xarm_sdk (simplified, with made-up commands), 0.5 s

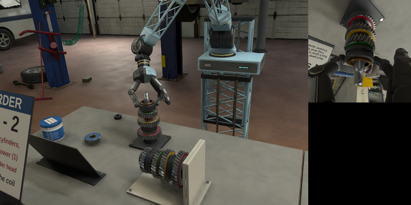R 677 -203 1137, 49 30 -82, -53 85 -1, 73, tips 0 -50 176, 30 104 173, 0 46 178, -30 96 176. Base. Camera 1664 372 1628, -81 -44 -40, -45 89 -7
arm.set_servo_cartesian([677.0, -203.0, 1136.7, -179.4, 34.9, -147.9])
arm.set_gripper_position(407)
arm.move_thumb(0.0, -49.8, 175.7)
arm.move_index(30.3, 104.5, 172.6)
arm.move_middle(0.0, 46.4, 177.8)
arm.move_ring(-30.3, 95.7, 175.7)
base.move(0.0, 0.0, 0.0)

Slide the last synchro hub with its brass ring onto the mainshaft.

arm.set_servo_cartesian([678.1, -205.1, 1134.2, -179.6, 34.9, -132.1])
arm.set_gripper_position(324)
arm.move_thumb(0.0, -17.7, 168.9)
arm.move_index(30.3, 108.0, 169.5)
arm.move_middle(0.0, -1.6, 162.8)
arm.move_ring(-30.3, 95.4, 175.8)
base.move(-0.1, 0.0, 0.0)
